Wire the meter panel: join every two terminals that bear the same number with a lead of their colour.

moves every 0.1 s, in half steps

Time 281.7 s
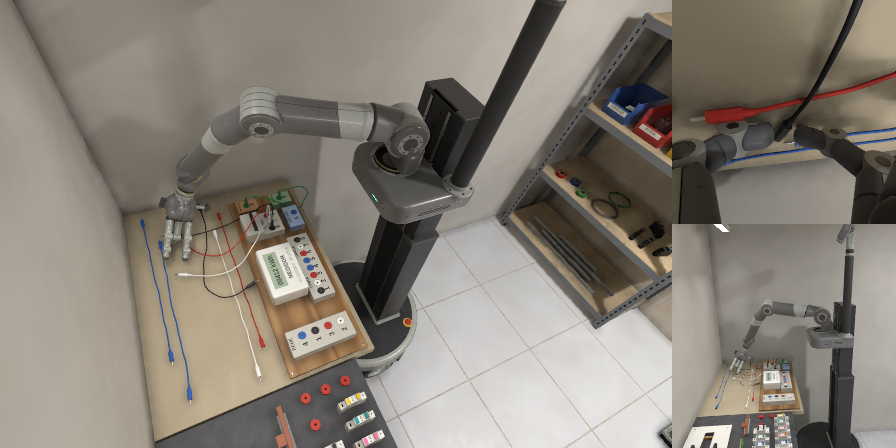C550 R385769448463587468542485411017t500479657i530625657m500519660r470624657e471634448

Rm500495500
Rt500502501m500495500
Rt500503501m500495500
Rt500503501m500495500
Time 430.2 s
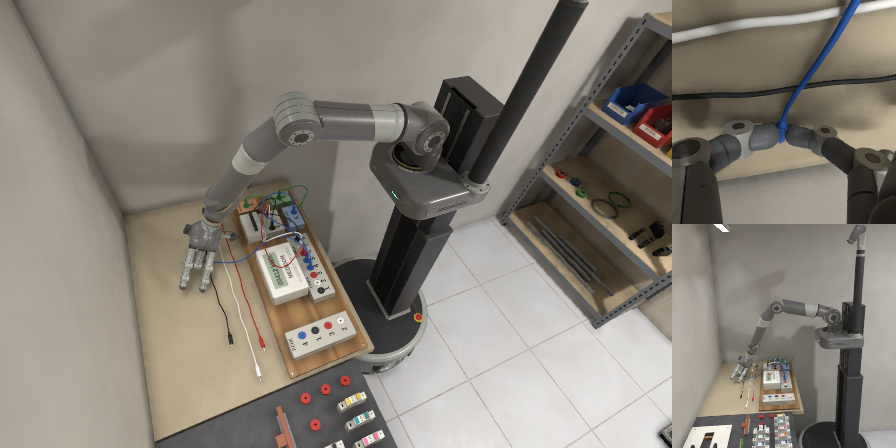C550 R411769422459587473529484406005t500483657i530615664m500511660r470614666e494627433

Ri500493505m500491496
R500498498t500506497m500490495r500501499
R500492498i500494504r500499501
R500486500t500508497i500492505m500489494r500498502
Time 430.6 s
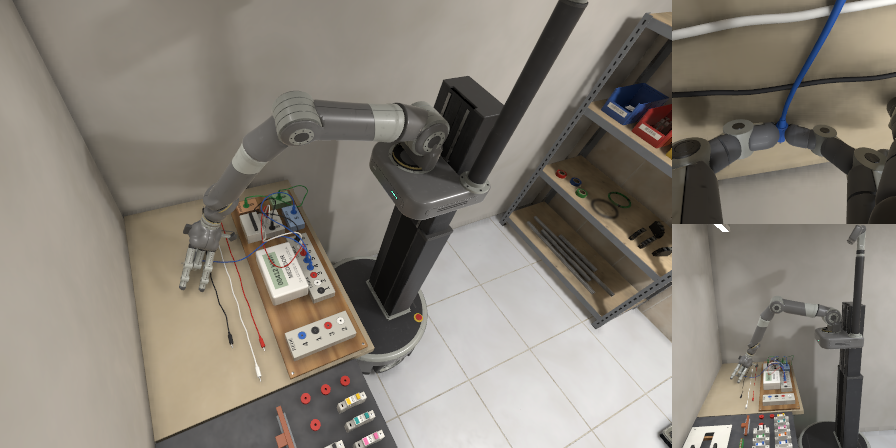C550 R411768422459587473529484406004t500483658i530607670m500511660r470613667e494626433

R500482500t500505498i500492505m500492496r500495503
R498478500t500504498i500492504m500493497e507486493
R500478500
R502488500i500496502
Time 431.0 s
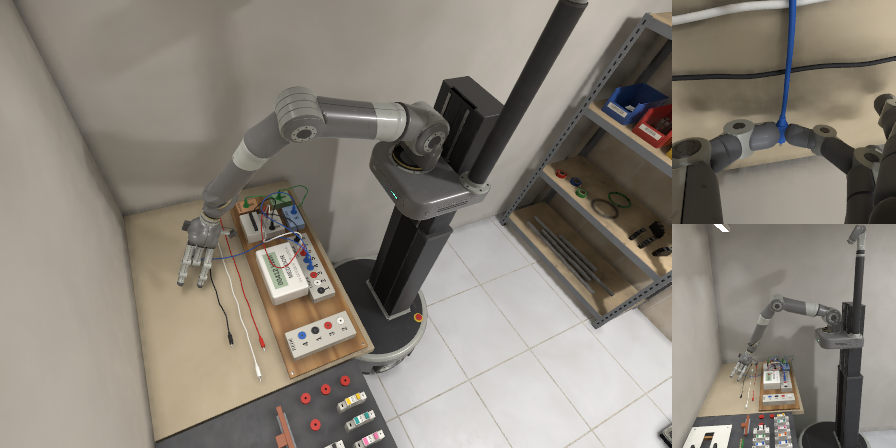C550 R411764422459587473529484406004t500483658i530598675m500511661r470603673e495623433

R500496502i500497501
hold
hold
R502478498t500505497i500501500m500492495
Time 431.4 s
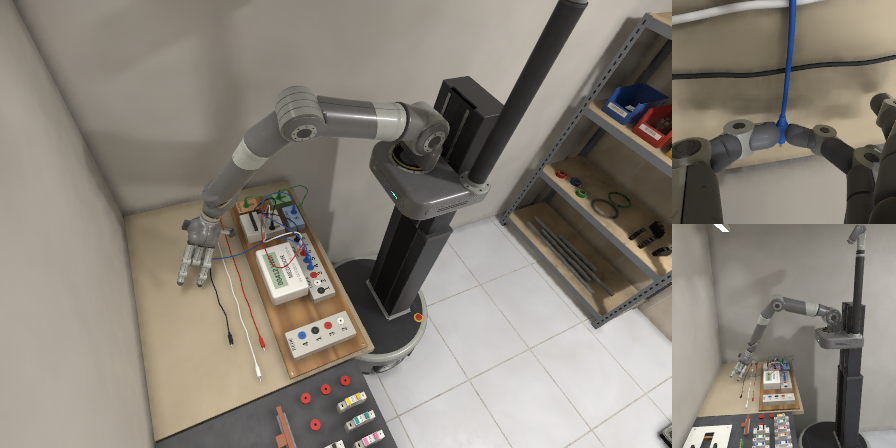C550 R411764422459587473529484406004t500483658i530595676m500511661r470602674e495623433

R507454495t500508496i500502499m500488493r500507496
R518434489504498499500t500509495i500501500m500485491
R534428479509494497500i500499500m500487492r500505497
R552426464512490498500t500510494m500484490
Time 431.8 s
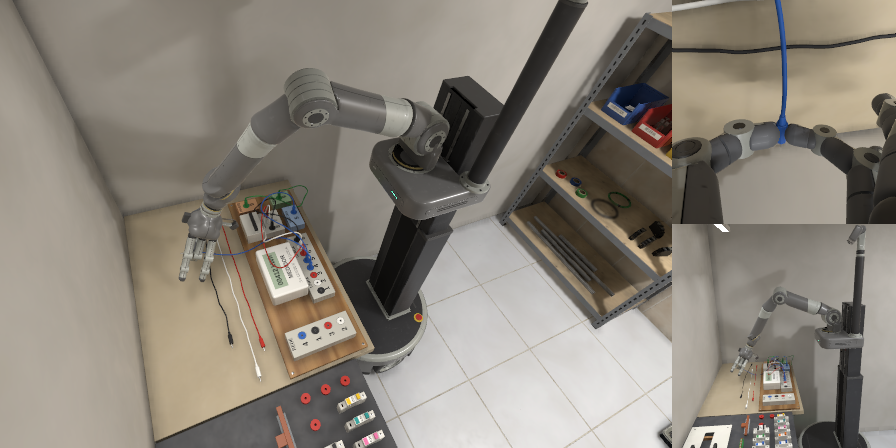C550 R416749419461588475532488406004t500484658i530596676m500511661r470607671e501611430

R568432456518484501500t500512493m500481488
R577444449522478503500t500514492m500479486
R581456448524474504500t500514491m500478485
R581466446525470506500t500516490i500501500m500476484r500501499
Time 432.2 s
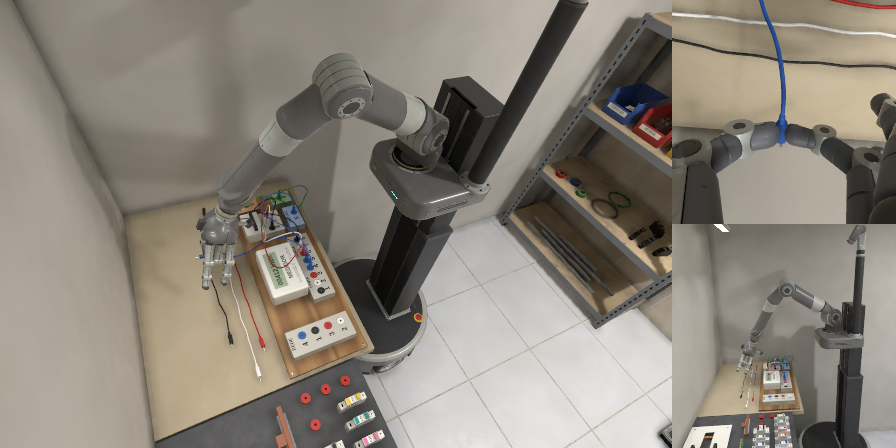C550 R433737408461591483548504413004t500484659i530595676m500511661r470608670e517596420

R581472446527466510500i500502499
R583478446528462513500t500517489i500502499m500475483r500502498
R581484448530462513500e581478450
R574490453530462513500m500474482r500505497e586492441
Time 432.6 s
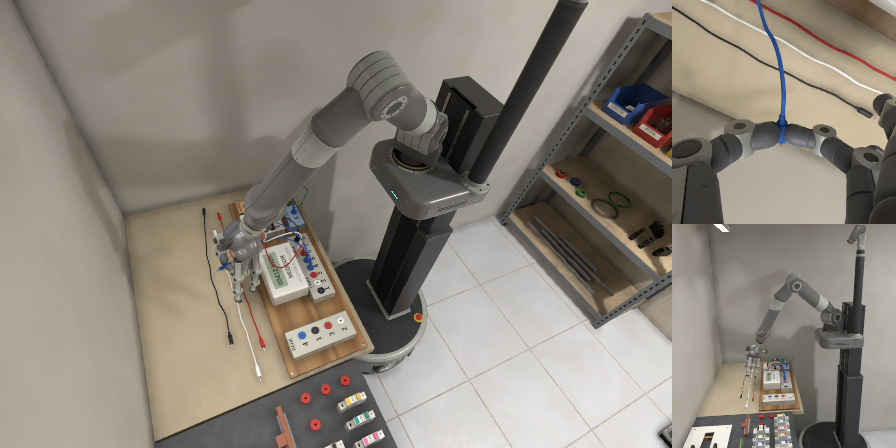C550 R451732396456589490569527433004t500484659i530597675m500511661r470604673e534589411

R569494458528462513500t500518488m500473481r500505497e591504436
R565496462530464515500i500499501e599514435
R563496461534462516500t500519487m500472480e605522436
R565498460536460516500e611528441
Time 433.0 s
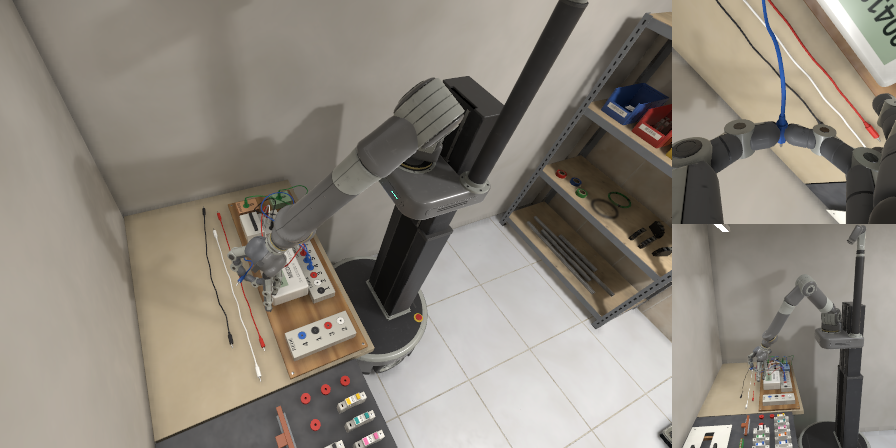C550 R465731387448586497581548466004t500484659i530597675m500511661r470609670e556591397

R565500458540458518500i500498501r500499500
R567502460545456521500e608536460
R565504458549456522500e589530474
R563506457551458520500r500495503e565524484
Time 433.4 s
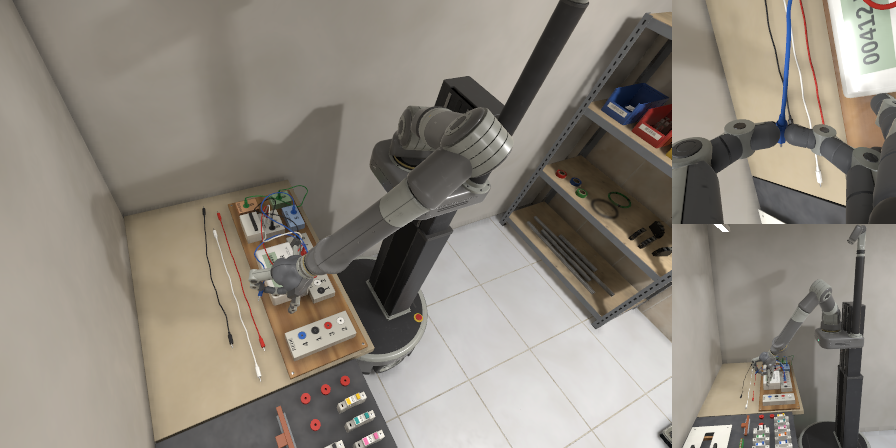C550 R478731379437577505577563507004t500484659i530595676m500511661r470607670e579598388

R561510461554458519500r500493504
R559512463558460519500
R557514462562462520500
R554518464564464518500r500497501
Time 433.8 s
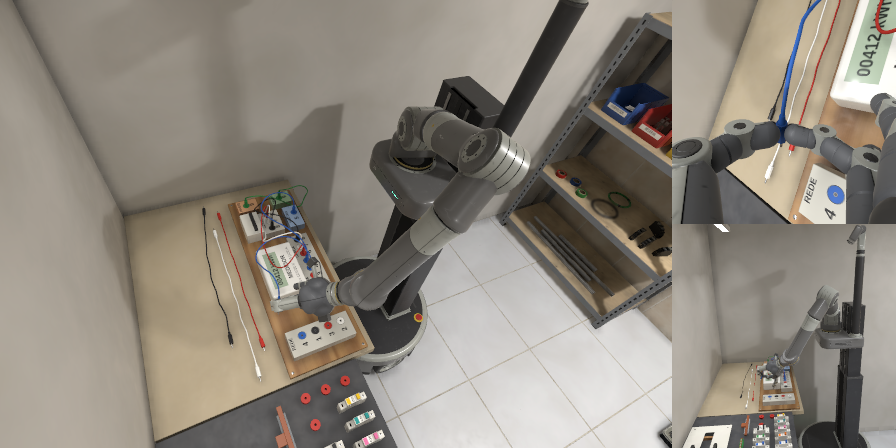C550 R491733371423563514558558557004t500484659i530595676m500511661r470601674e590605384

R552522468566466517500
R549526469568470515500r500497501
R545532471573472514500r500496501
R541538474567476513500
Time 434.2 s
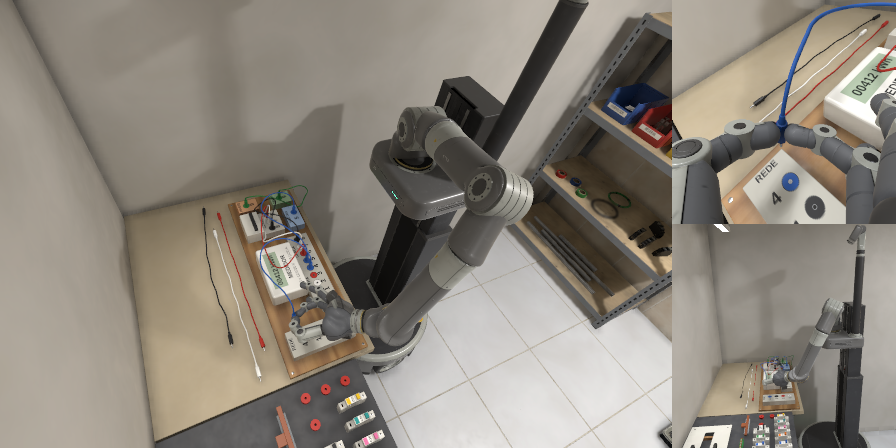C550 R503739363412541523532516593004t500484659i530595676m500511661r470595676e598621379

R532542479553484510500
R525544486536490506500
R513542492516494503500
R505534497
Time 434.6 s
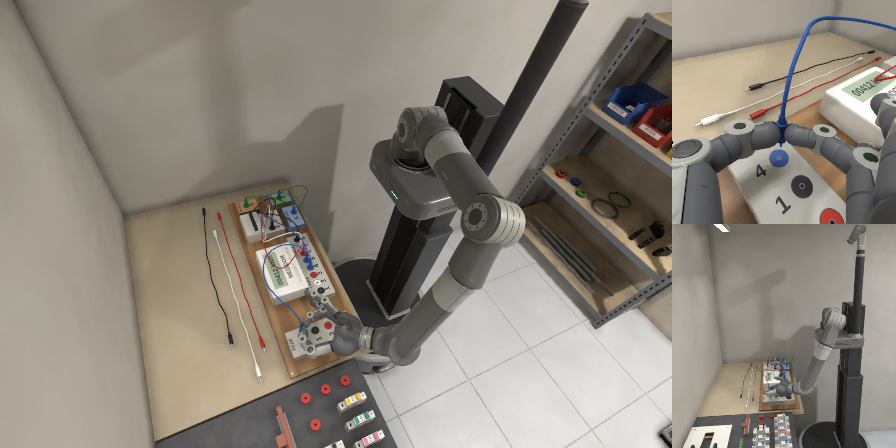C550 R507747360409531526526496597004t500484659i530595676m500511661r470594676e602638376

R500518500t500517488i500498501m500475483r500499501
Rt500513491i500495502m500480488r500496502
Rt500510494i500495502m500486492r500495502
R500498500i500498501r500498501
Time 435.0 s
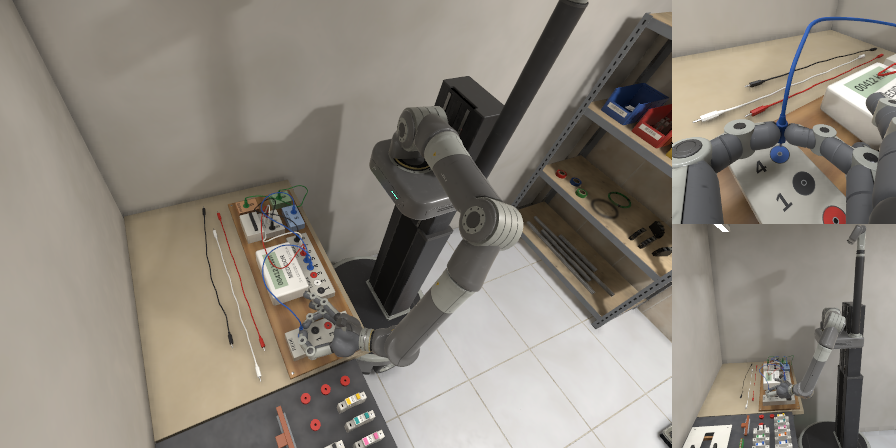C550 R508749360408531525525496597004t500484659i530591678m500511661r470591678e602640376

Ri500501499r500501500
Ri500503499r500503499
hold
R502502500
R506506499
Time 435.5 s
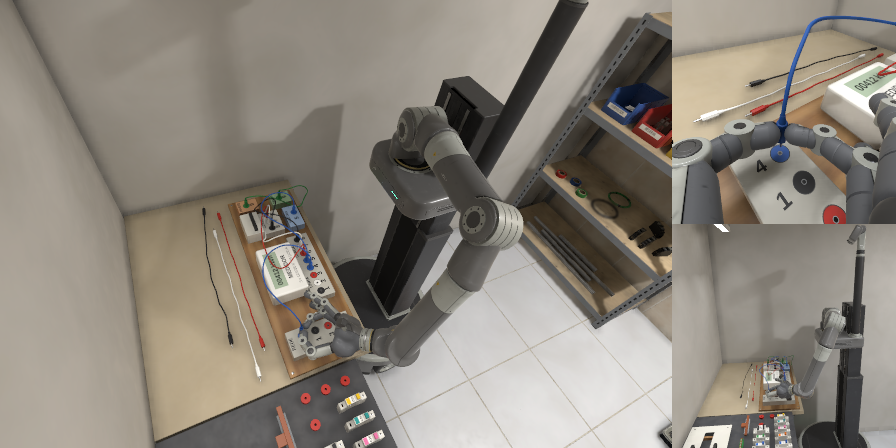C550 R508750360409532525525496597004t500484659i530594677m500511661r470593677e602640376

R507510497
R504508499
R500506500
R498506502
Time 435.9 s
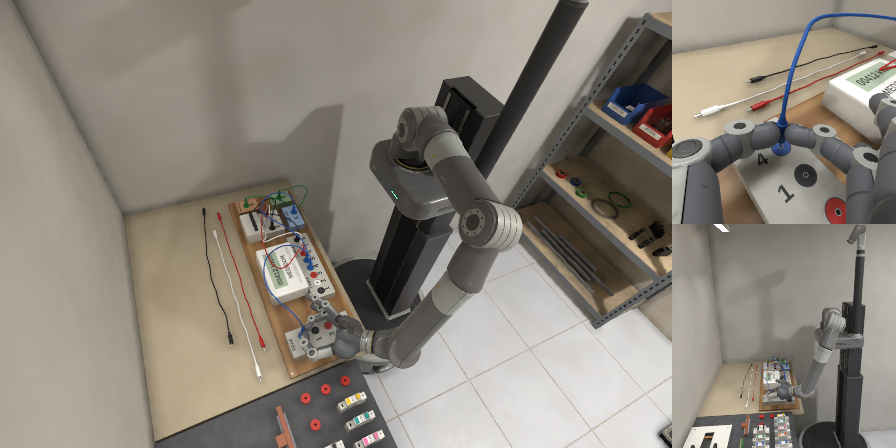C550 R509752360409532525525496597004t500484659i530594677m500511661r470593677e602641376

R498506502
R498506502
R498504502
R498502502
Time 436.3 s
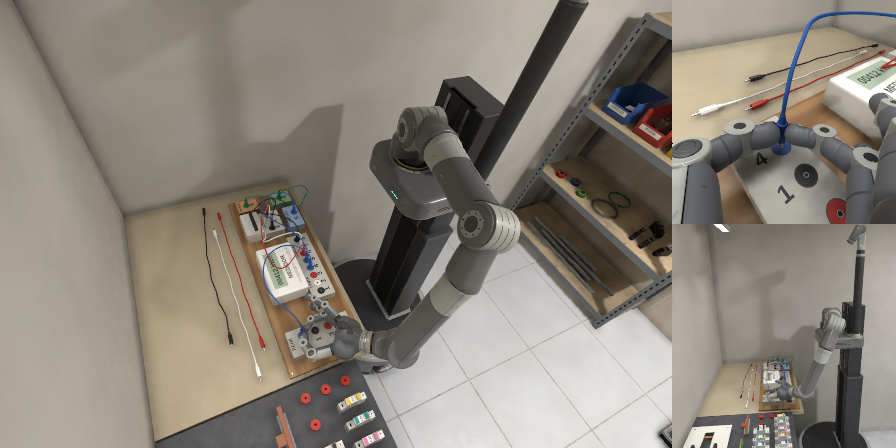C550 R508753360409532525525496597004t500484659i530594677m500511661r470593677e602643376

R498502502
R498504502
hold
R500502500t500511493i500501499m500483490r500501499
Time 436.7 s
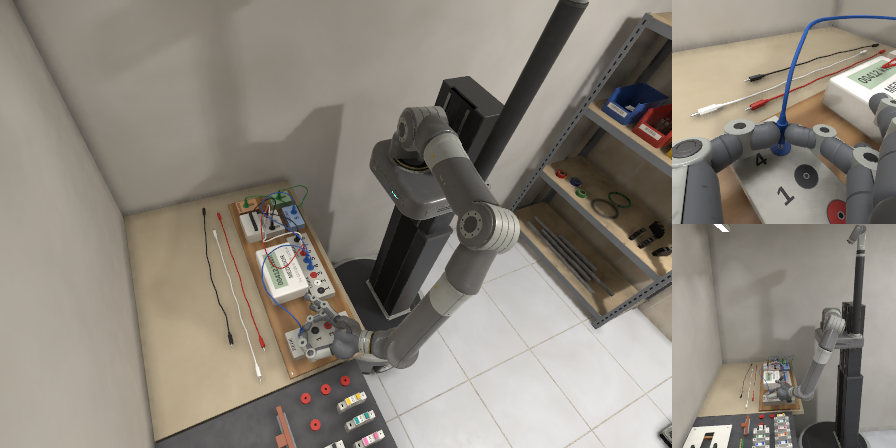C550 R508753360409532525525496597004t500484659i530594677m500511661r470593677e601643375

Rt500513491m500480487
Rt500515490m500478485
Rt500516489m500475483r500501500
Rt500518488m500473481
Rt500519487m500472480
hold
R500504500m500472479
hold
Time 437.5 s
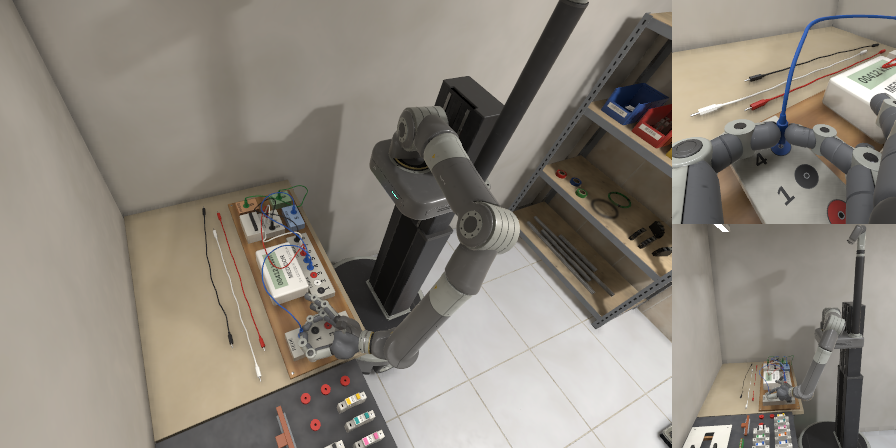C550 R508753360409532525525496597004t500484659i530595676m500511661r470595676e601643375

R502506500
hold
hold
R500506500
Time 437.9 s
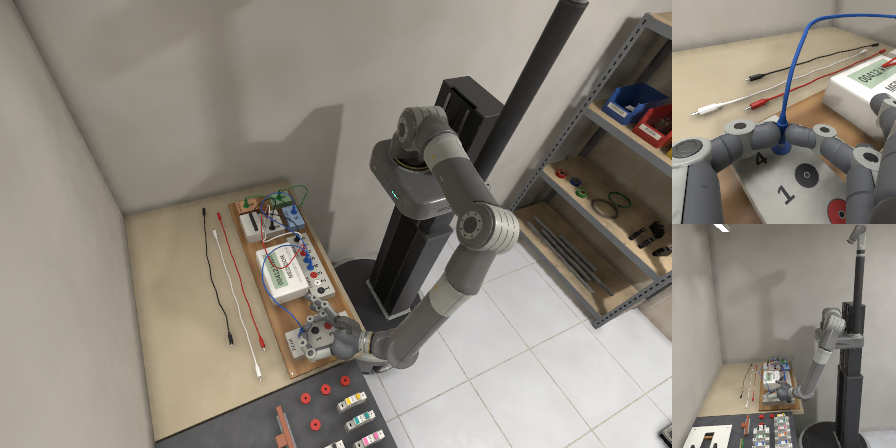C550 R508753360408531525525497597004t500484659i530595676m500511661r470595676e601643375

hold
R500506500
R502506500
R500506500
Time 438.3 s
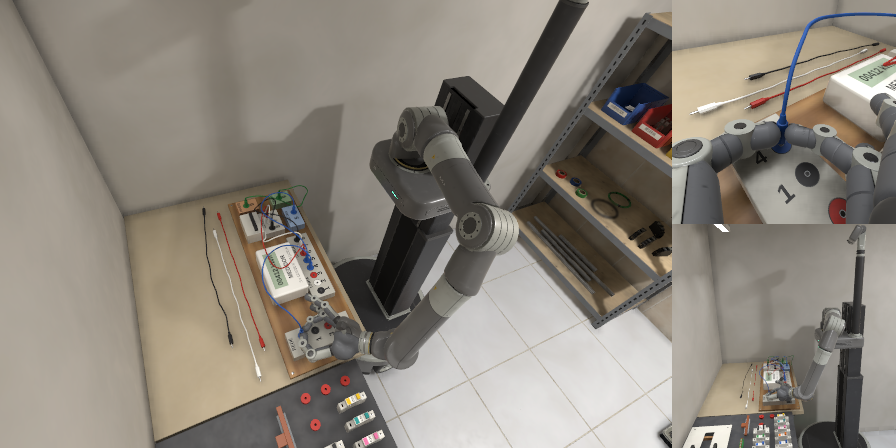C550 R508754360408531525525496597004t500484659i530595676m500511661r470595676e601644375

R500506500
R500508500
hold
hold
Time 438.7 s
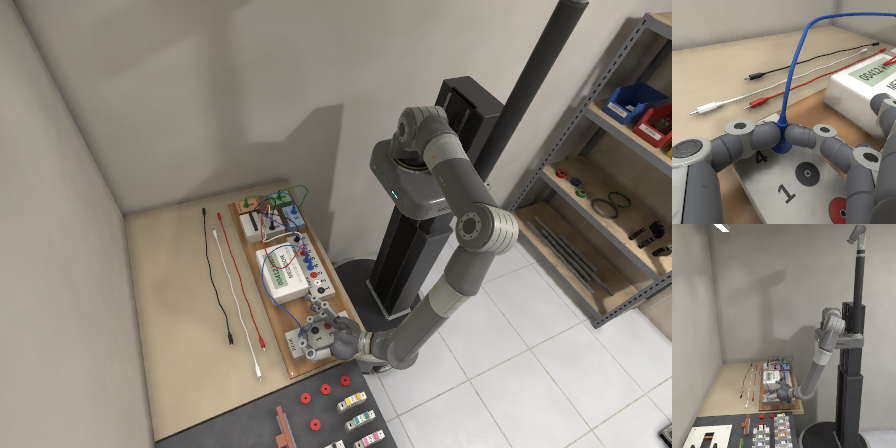C550 R508754360408531525525497597004t500484659i530595676m500511661r470595676e601644375

R502508500
hold
R502510498
hold
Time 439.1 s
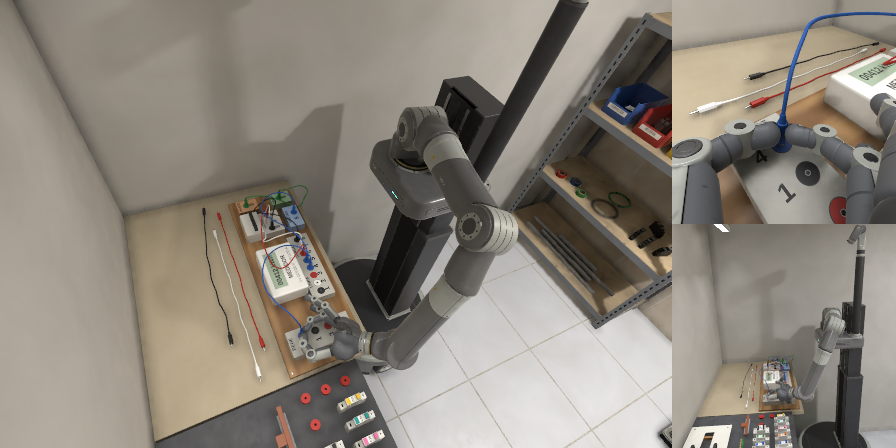C550 R508754360408531525526497597004t500484659i530595676m500511661r470595676e601645375

hold
R502504500t500514490m500478485
R502498500500500498500t500505497m500492496
R498492502501500492500t500499500m500501500
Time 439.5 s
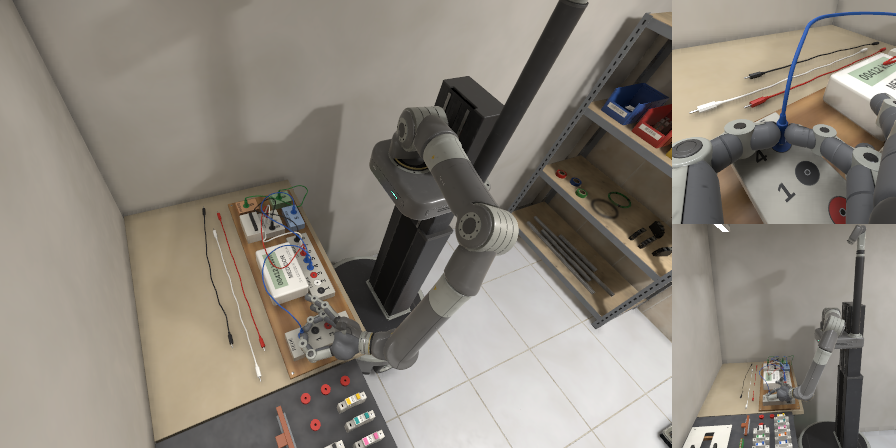C550 R508754360409533525525496597004t500484659i530595676m500511662r470595676e601644375

R495484503500502488500t500498500m500502500
R491480505500502486500t500496500m500504500
R491482505500500486500t500495500m500505500
R495490503500500490500t500495499i500514493m500507499r500514492
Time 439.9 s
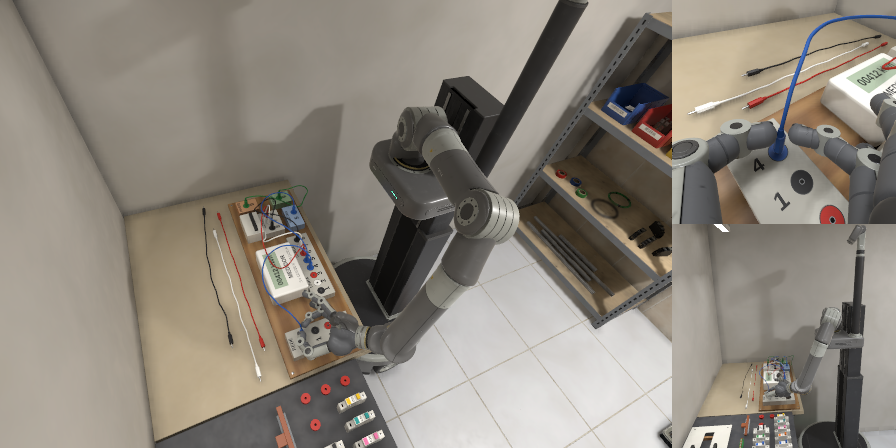C550 R507751361413542526525493597012t500480659i530595676m500515661r470595676e597634376

Rt500497499i500517491r500517491
Rt500499499i500516490m500503499r500517490
Ri500516489r500514490
Ri500513491r500513490
